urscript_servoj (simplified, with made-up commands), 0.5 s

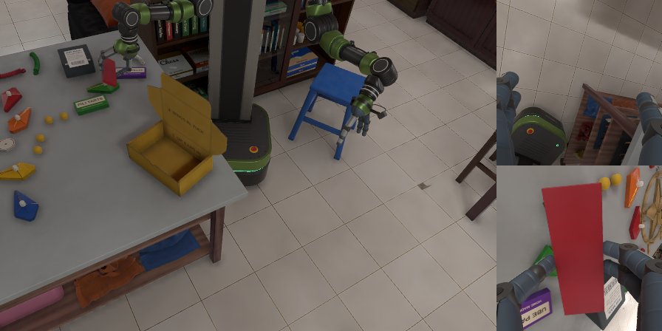R joints 46 -16 123 3 -104 29, 307 -501 877, 22 -61 -76, 16 -74 65, 48, tips 0 -33 145, 12 32 147, -12 32 146. L joints 27 23 80 52 -80 102, 659 382 920, 29 -10 -95, 62 -74 27, 126, tips 0 75 146, 12 -74 147, -12 -74 147. Torso joints 658. Base. Camera 1589 -106 1886, -63 10 -77, 4 99 9
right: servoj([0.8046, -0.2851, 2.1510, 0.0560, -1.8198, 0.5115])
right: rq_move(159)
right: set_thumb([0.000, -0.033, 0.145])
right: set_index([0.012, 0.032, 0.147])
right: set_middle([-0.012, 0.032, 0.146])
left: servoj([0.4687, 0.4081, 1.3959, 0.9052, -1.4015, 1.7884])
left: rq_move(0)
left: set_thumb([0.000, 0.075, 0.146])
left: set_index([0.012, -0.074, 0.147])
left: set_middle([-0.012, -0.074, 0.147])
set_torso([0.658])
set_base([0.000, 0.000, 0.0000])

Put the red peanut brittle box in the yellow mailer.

right: servoj([0.8035, -0.2862, 2.1527, 0.0558, -1.8195, 0.5122])
right: rq_move(188)
right: set_thumb([0.000, -0.023, 0.143])
right: set_index([0.012, 0.022, 0.145])
right: set_middle([-0.012, 0.022, 0.145])
left: servoj([0.4688, 0.4090, 1.3939, 0.9043, -1.4014, 1.7880])
left: set_index([0.012, -0.073, 0.147])
left: set_middle([-0.012, -0.074, 0.146])
set_base([-0.010, -0.025, 0.0683])
